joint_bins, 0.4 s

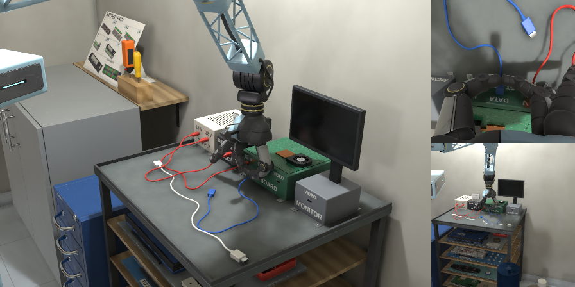R joints -36 71 32 84 -52 44 -66, 481 606 45, 3 -6 -100, -92 39 -5, 0, tips 0 -15 159, 30 126 156, 0 4 162, -30 108 169. Torso joints 680. Base. Camera 1010 -475 676, -46 79 -41, 86 51 0

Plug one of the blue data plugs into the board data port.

128 133 133 119 126 136 121 1 128 128 128 128 128 128 128 128 128 128 128 128 127 128 128 128
